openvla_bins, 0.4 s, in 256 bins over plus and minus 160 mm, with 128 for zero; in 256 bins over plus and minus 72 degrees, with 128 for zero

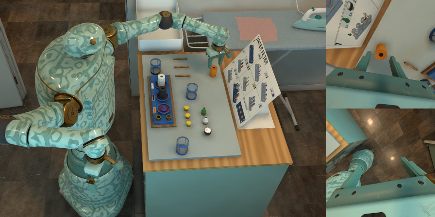R -220 235 1354, -3 65 76, -28 73 -63, 110. L 282 -240 2106, -3 64 77, -91 30 -28, 53. Base. Camera 2427, 3 -64 -77

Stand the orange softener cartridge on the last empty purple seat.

128 128 128 128 128 128 255 128 129 129 128 128 128 123 128 128 128
